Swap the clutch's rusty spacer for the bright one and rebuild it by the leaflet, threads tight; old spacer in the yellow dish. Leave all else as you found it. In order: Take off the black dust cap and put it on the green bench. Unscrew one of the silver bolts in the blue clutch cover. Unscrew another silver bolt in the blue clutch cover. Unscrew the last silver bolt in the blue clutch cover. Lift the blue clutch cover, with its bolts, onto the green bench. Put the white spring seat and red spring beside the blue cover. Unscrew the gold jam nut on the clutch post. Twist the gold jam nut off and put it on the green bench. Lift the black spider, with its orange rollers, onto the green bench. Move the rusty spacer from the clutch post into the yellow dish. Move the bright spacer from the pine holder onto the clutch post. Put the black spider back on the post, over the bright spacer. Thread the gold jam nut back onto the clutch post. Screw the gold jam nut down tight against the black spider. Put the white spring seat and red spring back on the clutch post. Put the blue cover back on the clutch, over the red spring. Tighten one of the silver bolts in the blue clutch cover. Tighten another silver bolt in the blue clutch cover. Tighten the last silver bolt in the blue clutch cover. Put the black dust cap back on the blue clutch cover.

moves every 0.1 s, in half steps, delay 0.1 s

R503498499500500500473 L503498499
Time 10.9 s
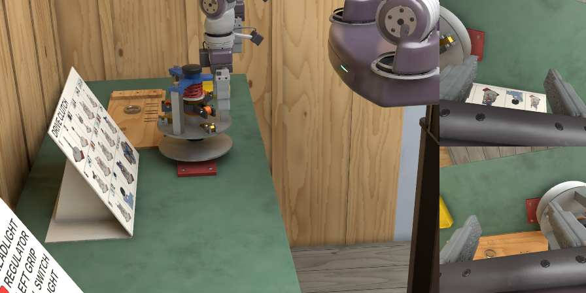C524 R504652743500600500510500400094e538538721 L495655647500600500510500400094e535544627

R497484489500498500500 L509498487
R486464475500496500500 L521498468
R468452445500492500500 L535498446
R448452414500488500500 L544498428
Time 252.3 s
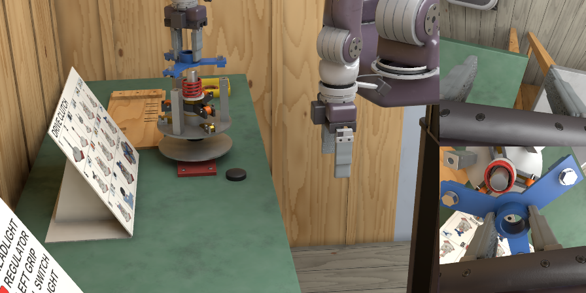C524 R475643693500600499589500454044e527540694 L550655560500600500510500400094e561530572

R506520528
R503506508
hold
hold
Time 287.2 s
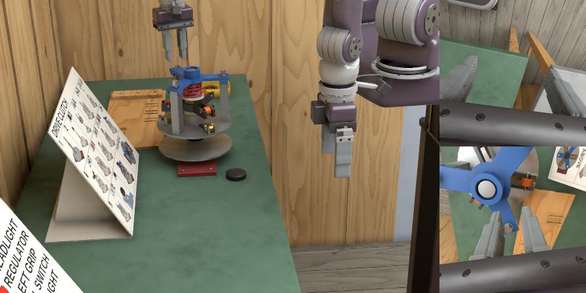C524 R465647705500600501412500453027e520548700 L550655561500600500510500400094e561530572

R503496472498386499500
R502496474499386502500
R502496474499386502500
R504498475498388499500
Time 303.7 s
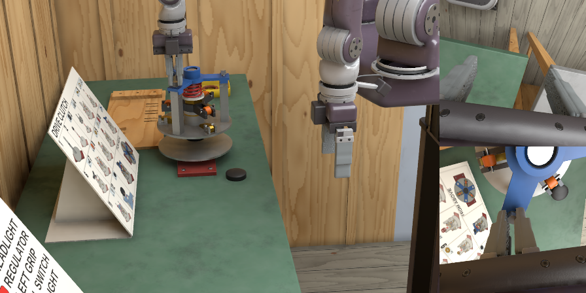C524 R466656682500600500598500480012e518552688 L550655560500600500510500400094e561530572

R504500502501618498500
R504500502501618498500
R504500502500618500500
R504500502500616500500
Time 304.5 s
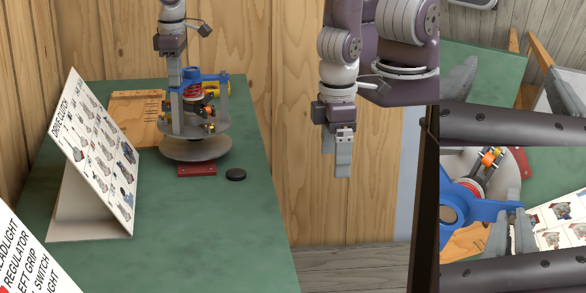C524 R466656682500600500463500407012e517552688 L550655560500600500510500400094e561530572

R502500501500616500500
R502500501500618500500
R502500501501618498500
R502500501501618498500
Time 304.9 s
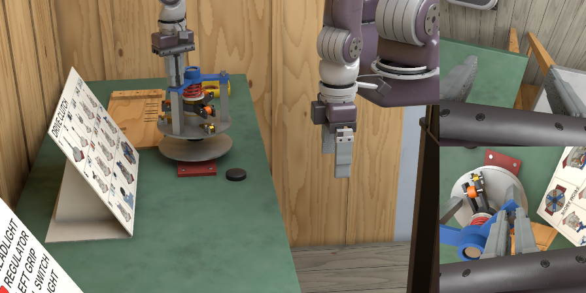C524 R466656682500600500409499459012e517552688 L550655560500600500510500400094e561530572

R502500501500618500500
R502500501502618501500
R502500501502618501500
R502500501500618500500
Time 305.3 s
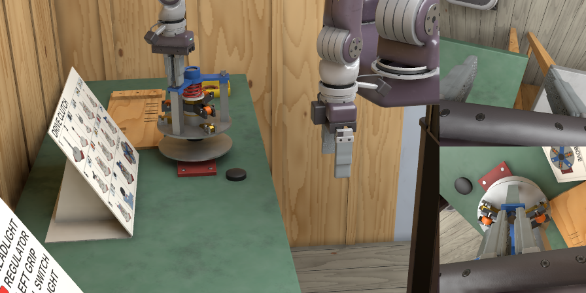C524 R466656682500600500410500543012e517552688 L550655560500600500510500400094e561530572

R502500501500610500500
R502498501500568500500
R502498501500526500500
hold
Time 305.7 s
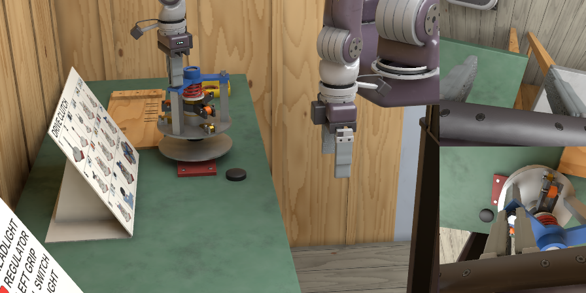C524 R466656682500600500461500592012e517552688 L550655560500600500510500400094e561530572

hold
R502498501500500500511
hold
hold
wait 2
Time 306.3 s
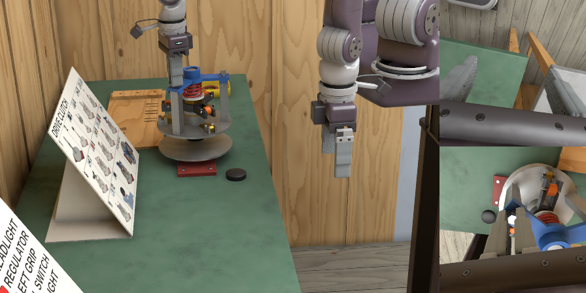C524 R466656682500600500463500593016e517552688 L550655560500600500510500400094e561530572

hold
R502500501500492500500
R502500501500450500500
R502498501500408500500
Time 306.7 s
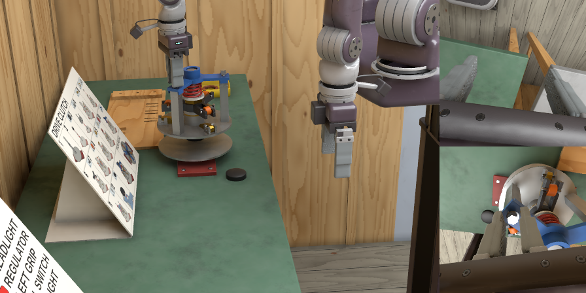C524 R466656682500600500457500590023e517552688 L550655560500600500510500400094e561530572

R502498501499386502500
R502498501499382502500
R504498502500382500500
R502498501498382499500
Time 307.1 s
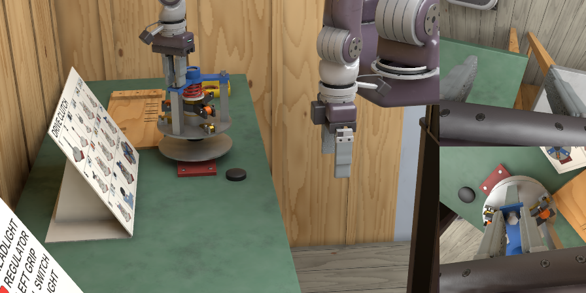C524 R466656682500600500408500540023e517552687 L550655560500600500510500400094e561530572

R502498501498382499500
R502498501500384500500
R502498501499384502500
R502498501498382499500
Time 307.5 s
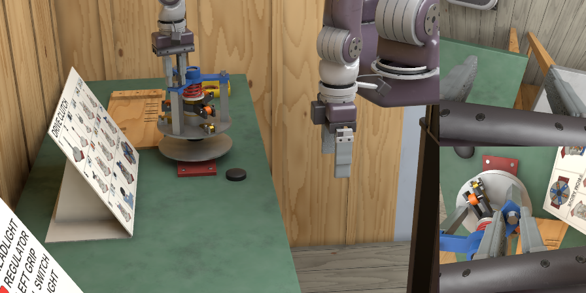C524 R466656682500600500416500446023e517552687 L550655560500600500510500400094e561530572

R504500502500382500500
R504500502500382500500
R502498501500382500500
R502498501498382499500
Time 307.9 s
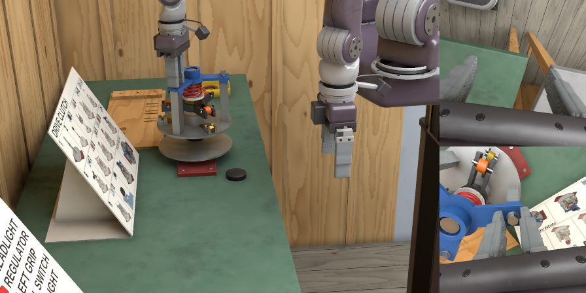C524 R467656682500600500477500403023e517552687 L550655560500600500510500400094e561530572

R502498501497382501500
R501498503499382502500
R502498501500382500500
R502498501500382500500
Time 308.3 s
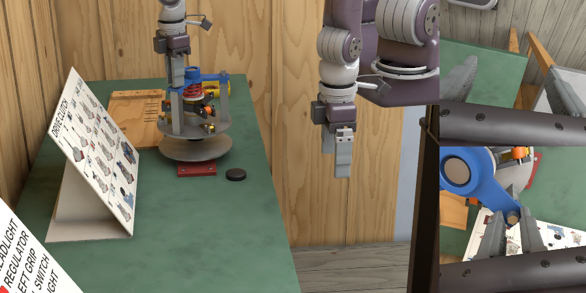C524 R466656682500600499560500420023e517552688 L550655560500600500510500400094e561530572

R502498501499382502500
R504498502499384502500
R504498502500384500500
R502500501500382500500
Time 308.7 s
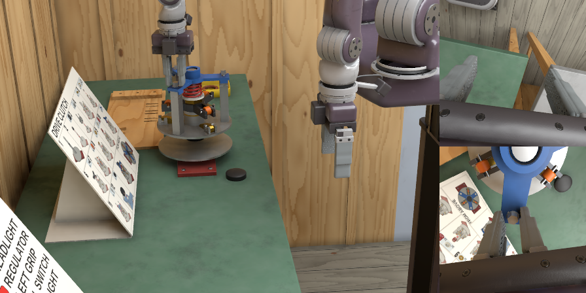C524 R466656682500600500600500494023e517552688 L550655560500600500510500400094e561530572

R502500501499382502500
R502498501499392502500
R502498501500432500500
R502498501500474500477
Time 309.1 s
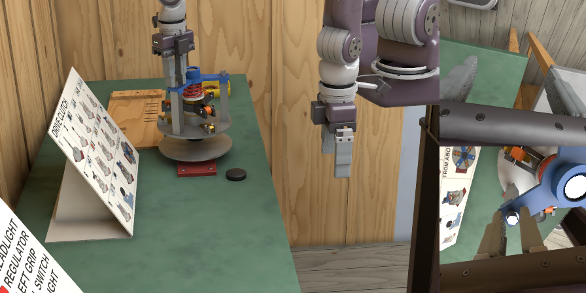C524 R466656682500600500571500571023e517552688 L550655560500600500510500400094e561530572

hold
hold
hold
R502498501500508500500
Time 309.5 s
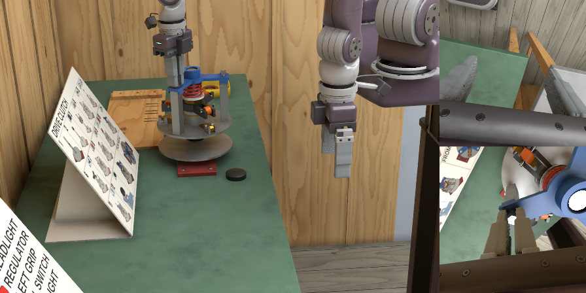C524 R466656682500600500562500579012e517552688 L550655560500600500510500400094e561530572

R502498501500548500500
R502498501500592500500
R502498501500614500500
R502498501500616500500
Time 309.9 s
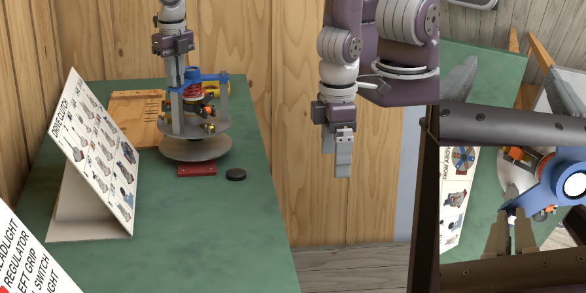C524 R466656682500600500585500553012e517552688 L550655560500600500510500400094e561530572

R502498501500616500500
R502498501501618498500
R502498501501618498500
R502498501500616500500
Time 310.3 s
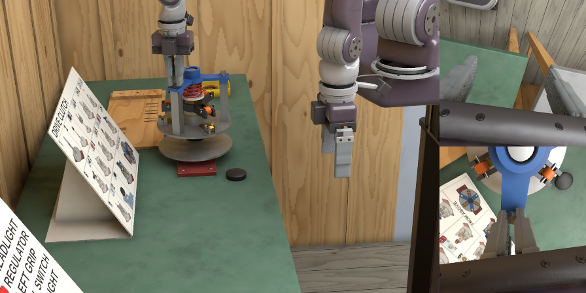C524 R466656682500600500595500469012e517552688 L550655560500600500510500400094e561530572

R504498502500618500500
R504498502500618500500
R504498502501618498500
R502498501501618498500
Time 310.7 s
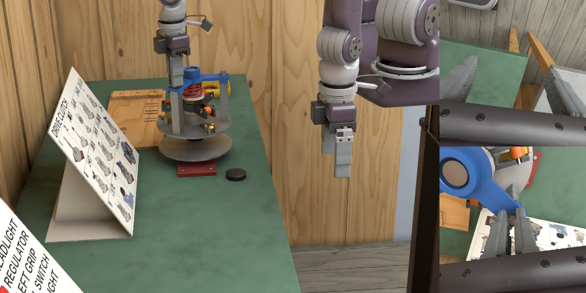C524 R466656682499600499537500407012e517552688 L550655560500600500510500400094e561530572

R502498501501618498500
R502498501500616500500
R502498501500616500500
R502498501500616500500
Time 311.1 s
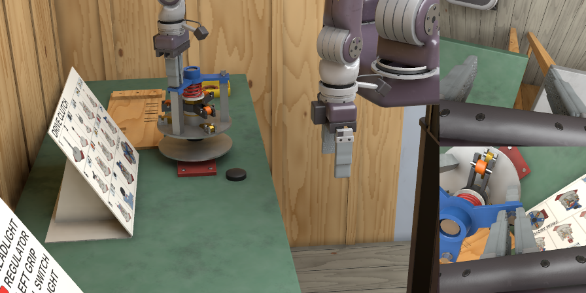C524 R466656682500600500444500417012e517552688 L550655560500600500510500400094e561530572

R502498501502618501500
R502498501502618501500
R502498501500618500500
R502498501500618500500
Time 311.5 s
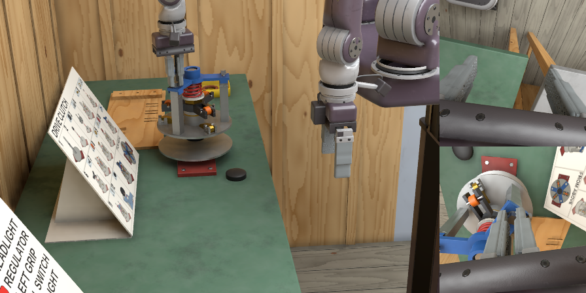C524 R466656682500600500402500479012e517552688 L550655560500600500510500400094e561530572

R502498501500618500500
R502498501500618500500
R502498501500618500500
R502498501501610498500
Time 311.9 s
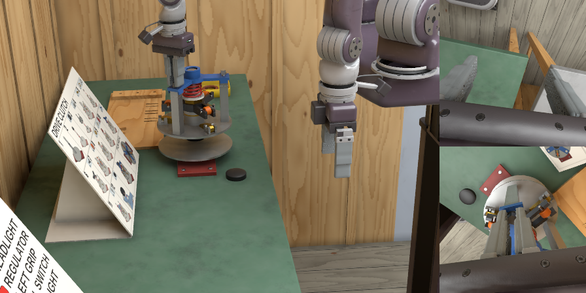C524 R466657682500600500421500562012e517552688 L550655560500600500510500400094e561530572

R502498501501568498500
R502498501500526500500
hold
hold
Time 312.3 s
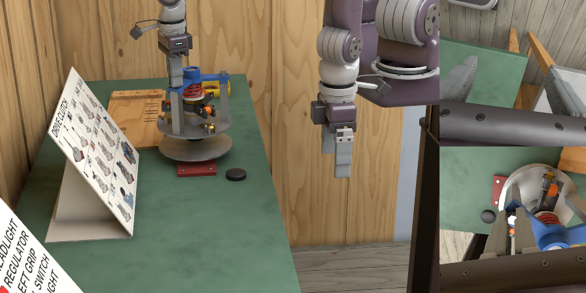C524 R466657682500600500463500593012e517552688 L550655560500600500510500400094e561530572

R502498501500498500511
hold
R502500501500492500500
R504500502499452502500
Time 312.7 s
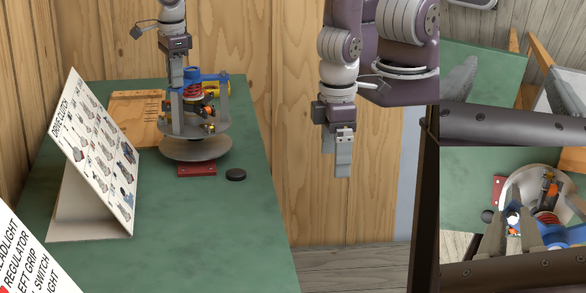C524 R466656682500600500462500593023e517552688 L550655560500600500510500400094e561530572

R504498502499408502500
R502498501500388500500
R502498501500382500500
R502498501499382502500
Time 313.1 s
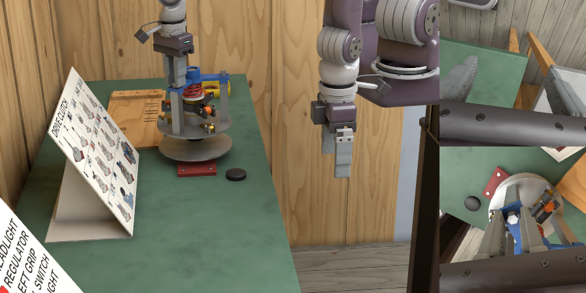C524 R466657682500600500419500559023e517552688 L550655560500600500510500400094e561530572

R502498501497382501500
R502498501498382499500
R502498501500382500500
R502498501500382500500
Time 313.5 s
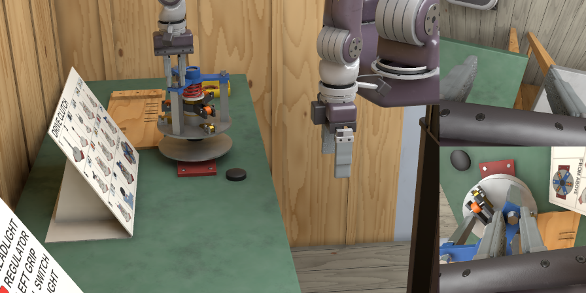C524 R466657682500600499403500476023e517552688 L550655560500600500510500400094e561530572

R502498501500382500500
R502498501500382500500
R504500502498384499500
R504500502498384499500
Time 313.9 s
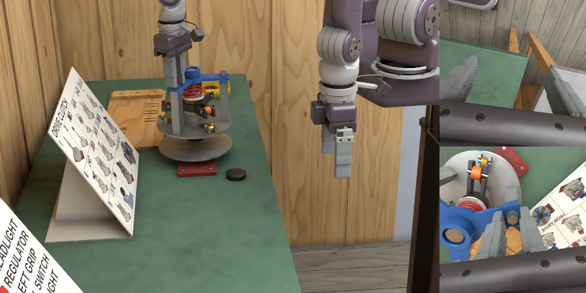C524 R466656682500600500467500406023e517552688 L550655560500600500510500400094e561530572

R502498501499382502500
R502498501499380502500
R502498501500384500500
R502498501500382500500
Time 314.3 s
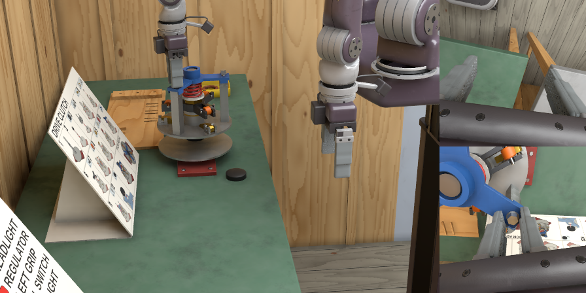C524 R466657682500600500541500409023e517552688 L550655560500600500510500400094e561530572

R502498501500382500500
R502498501500382500500
R502498501499384502500
R502498501497384501500
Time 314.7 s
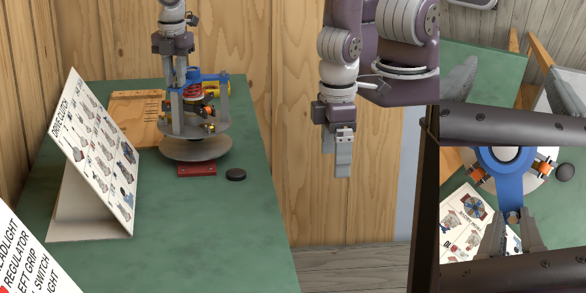C524 R466657682500600500596500473023e517552687 L550655560500600500510500400094e561530572

R504498502500382500500
R502500501500382500500
R502500501499390502500
R502498501499430502500
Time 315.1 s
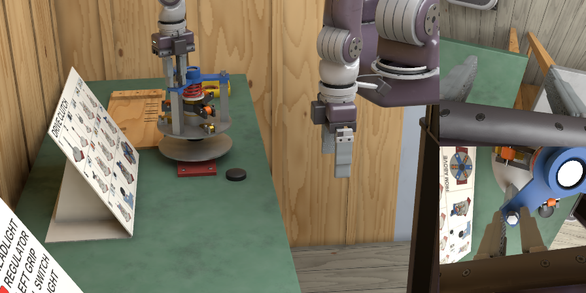C524 R466657682500600500576500564023e517552688 L550655560500600500510500400094e561530572

R504498502500476500477
R502498501
hold
hold
